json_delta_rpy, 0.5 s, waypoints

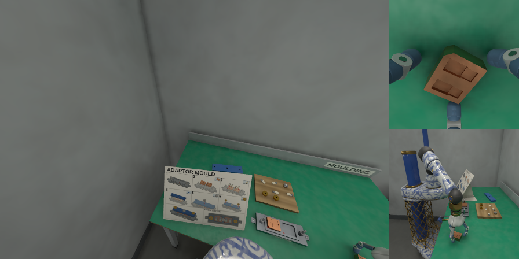R 411 -417 22, 0 1 -100, 14 99 1, 78, tips 0 -47 147, 41 24 146, -40 23 147. Base. Camera 16 191 813, 68 37 -63, 48 -88 0

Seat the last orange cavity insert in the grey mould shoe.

{"arm": {"position": {"x": 0.3, "y": -0.3, "z": -1.0}, "rotation": {"roll": -0.1, "pitch": -0.1, "yaw": 0.0}, "grip": 0.38, "thumb": {"thumb_x": 0.0, "thumb_y": 13.8, "thumb_z": 0.0}, "index": {"index_x": -11.0, "index_y": -6.6, "index_z": 0.0}, "middle": {"middle_x": 11.0, "middle_y": -6.6, "middle_z": 0.0}}, "base": {"forward": 0.0, "left": -0.1, "turn_left": 0.0}}
